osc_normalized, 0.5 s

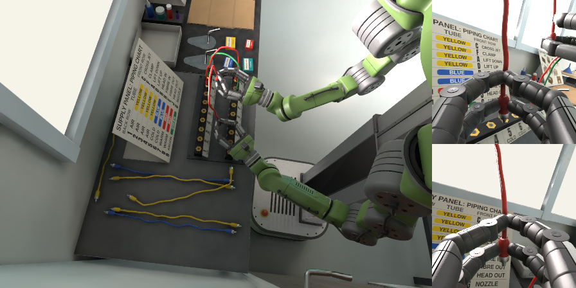R 479 -151 1058, 97 -21 16, -25 -92 30, 0, tips 19 -1 144, 18 8 148, -18 10 145, -18 -12 145. L 457 -36 957, 77 -62 16, -64 -74 20, 0, tips 18 4 146, 18 -6 147, -18 -11 145, -18 11 145. Base. Camera 429 388 1776, 3 -39 -92, -99 -16 3

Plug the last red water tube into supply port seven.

[0.006, 0.002, -0.002, 0.000, 0.000, 0.000, 0.99, 0.000, 0.000, 0.000, 0.000, 0.000, 0.000, 0.000, 0.000, 0.000, 0.000, 0.000, 0.000, 0.003, 0.002, -0.002, 0.000, 0.000, 0.000, 0.99, 0.000, 0.000, 0.000, 0.000, 0.000, 0.000, 0.000, 0.000, 0.000, 0.000, 0.000, 0.000, -0.055, 0.014, -0.063]
